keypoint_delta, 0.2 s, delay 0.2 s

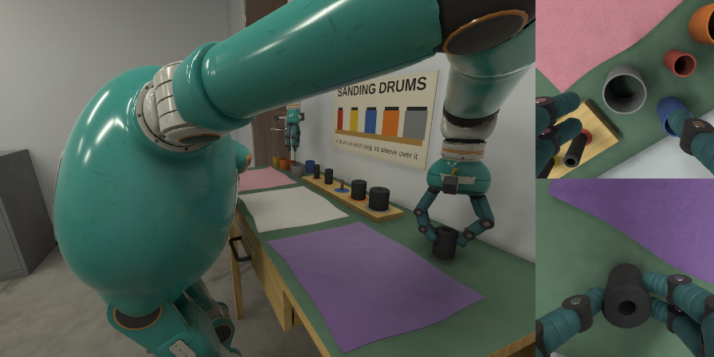R 326 249 422, -1 100 0, -76 0 65, 27, tips 0 -23 145, 12 21 146, -12 22 146. L 106 168 1044, 1 100 0, 34 0 94, 69, tips 0 44 145, 12 -43 146, -12 -42 147. Base. Camera 1160, -1 28 96, 100 5 0

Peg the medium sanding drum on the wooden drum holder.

R500452501489501510512501491t500515495i500490497m500487496 L500500500501500504498500496t500500500i500499500m500499499
